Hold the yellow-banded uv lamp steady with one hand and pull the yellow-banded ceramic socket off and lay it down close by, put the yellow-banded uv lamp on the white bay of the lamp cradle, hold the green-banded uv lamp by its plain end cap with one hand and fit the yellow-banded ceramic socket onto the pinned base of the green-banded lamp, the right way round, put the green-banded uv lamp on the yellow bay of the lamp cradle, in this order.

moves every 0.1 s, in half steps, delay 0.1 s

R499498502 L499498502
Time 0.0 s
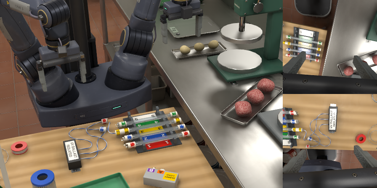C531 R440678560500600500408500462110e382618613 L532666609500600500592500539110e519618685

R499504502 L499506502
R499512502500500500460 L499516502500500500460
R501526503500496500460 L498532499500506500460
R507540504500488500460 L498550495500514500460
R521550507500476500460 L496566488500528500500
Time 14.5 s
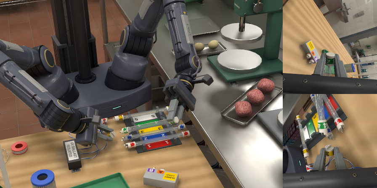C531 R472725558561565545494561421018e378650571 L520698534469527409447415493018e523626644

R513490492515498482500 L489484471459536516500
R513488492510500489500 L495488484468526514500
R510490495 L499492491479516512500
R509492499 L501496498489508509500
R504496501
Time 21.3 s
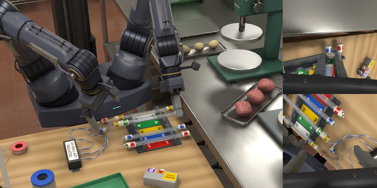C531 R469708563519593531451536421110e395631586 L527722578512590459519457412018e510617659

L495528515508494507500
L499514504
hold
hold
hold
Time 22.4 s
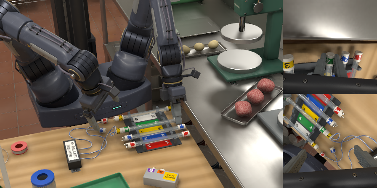C531 R469708563519593531451536421110e395631586 L527732582509594468527466410018e511619653

L499498502
hold
hold
L499496502
L498484506
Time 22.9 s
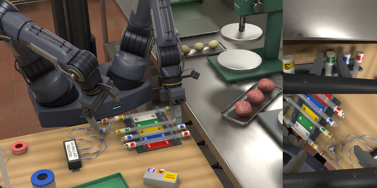C531 R469708563519593531451536421110e395631586 L527733582510594468527466410030e511619652

L495466513
L492436525
L489412532498500499540
L491412533500500500540
L493428527500500500540
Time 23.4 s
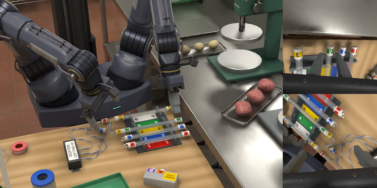C531 R469708563519593531451536421110e395631586 L525720586510594467527466410030e512616667

L496452518500500500540
R497500501 L497478508500500500540
L497492501502500501540
L497498501502500501540
R499498502 L499500504500500500540
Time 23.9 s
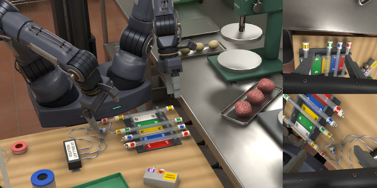C531 R469708563519593531451536421110e395631586 L524709590509594467527466410070e515616678

hold
L499498502
hold
hold
hold
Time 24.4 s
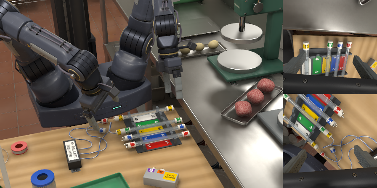C531 R469708563519593531451536421110e395631586 L524709590509594467527466410110e515616678

hold
hold
hold
hold
hold
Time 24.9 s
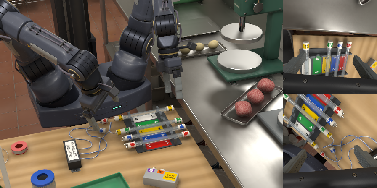C531 R469708563519593531451536421110e395631586 L524709590509594467527466410110e515616678

hold
hold
hold
hold
hold
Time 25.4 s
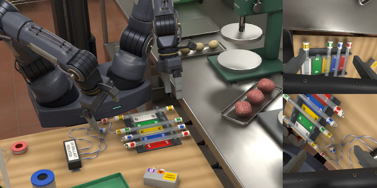C531 R469708563519593531451536421110e395631586 L524709590509594467527466410110e515616678

done
